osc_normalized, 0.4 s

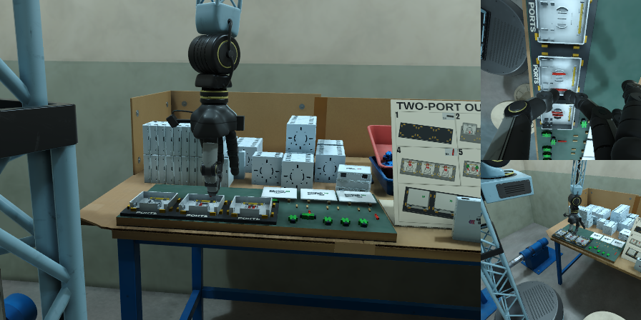R 529 65 84, 0 0 -100, 94 35 0, 7, tips 0 -15 176, 30 113 166, 0 15 178, -30 113 166. Base. Camera -257 -421 339, 86 46 -21, 47 -88 1

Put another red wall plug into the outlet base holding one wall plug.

[-0.039, 0.083, -0.042, 0.000, 0.000, 0.000, 1.00, 0.000, 0.000, 0.000, 0.000, 0.000, 0.000, 0.000, 0.000, 0.000, 0.000, 0.000, 0.000, 0.000, 0.000, 0.000]
